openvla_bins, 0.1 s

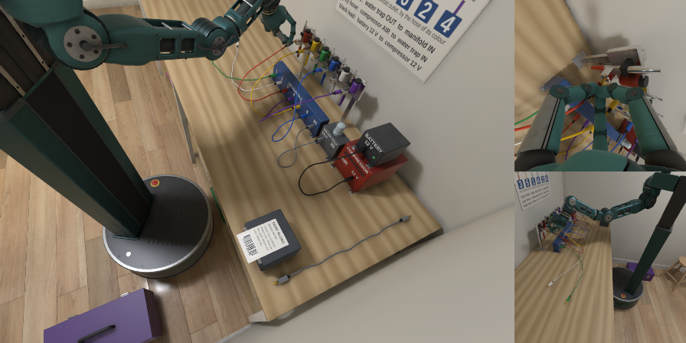R 132 -527 937, 62 29 72, 65 32 -69, 0, tips 0 -11 149, 2 1 145, -9 5 150. Base. Camera 1432, 9 -54 -84

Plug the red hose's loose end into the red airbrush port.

129 128 128 128 128 128 8 128 131 126 125 126 125 131 126 125 128 128 128
